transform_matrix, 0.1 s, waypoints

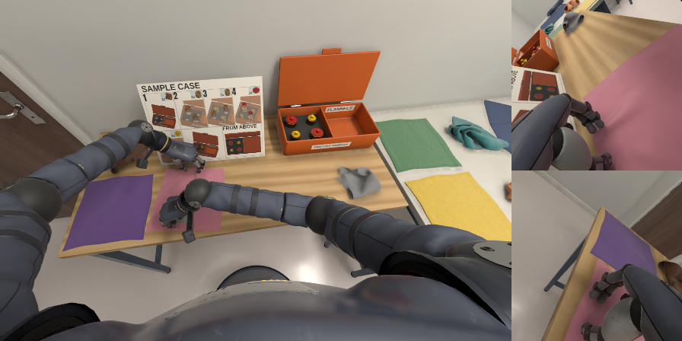R 351 207 875, 0 1 -100, 12 99 1, 34, tips 15 22 124, 24 71 126, 7 71 126, -10 40 66, -21 39 60. L 560 178 875, 0 0 -100, 12 99 0, 34, tips 15 -22 124, 23 -71 126, 6 -71 126, -10 -40 66, -22 -39 60. Base. Head -8 58. Camera 118 -9 1525, 52 -7 -85, -14 -99 0
right matrix: -0.993 0.119 0.002 0.351 0.119 0.993 0.007 0.207 -0.001 0.007 -1.000 0.875; gripper: 0.034; thumb: 0.015 0.022 0.124; index: 0.024 0.071 0.126; middle: 0.007 0.071 0.126; ring: -0.010 0.040 0.066; little: -0.021 0.039 0.060
left matrix: -0.993 0.120 0.001 0.560 0.120 0.993 -0.003 0.178 -0.001 -0.003 -1.000 0.875; gripper: 0.034; thumb: 0.015 -0.022 0.124; index: 0.023 -0.071 0.126; middle: 0.006 -0.071 0.126; ring: -0.010 -0.040 0.066; little: -0.022 -0.039 0.060
base: 0.000 0.000 0.000
head: -0.139 1.013

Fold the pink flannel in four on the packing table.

right matrix: -0.993 0.122 0.003 0.352 0.122 0.993 0.006 0.207 -0.002 0.006 -1.000 0.868; ring: -0.010 0.041 0.066
left matrix: -0.993 0.120 0.001 0.559 0.120 0.993 -0.001 0.176 -0.001 -0.001 -1.000 0.867; middle: 0.006 -0.071 0.125; ring: -0.010 -0.041 0.066; little: -0.021 -0.039 0.059
base: 0.000 0.000 0.001
head: -0.139 1.002
